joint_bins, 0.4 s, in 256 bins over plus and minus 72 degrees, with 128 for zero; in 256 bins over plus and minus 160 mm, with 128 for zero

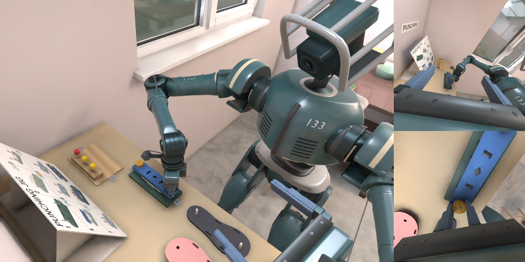R joints 67 53 -77 120 -104 91 108, 379 -199 62, -1 1 -100, -68 -74 0, 27. L joints 72 31 -25 77 -54 89 -28, 497 123 444, -13 -98 -18, -96 8 27, 110. Torso joints 366. Base. Camera 722 197 782, -56 -51 -66, -73 68 9

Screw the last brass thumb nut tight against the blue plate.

125 127 131 128 127 130 165 0 128 128 128 128 128 128 128 255 128 128 128 128
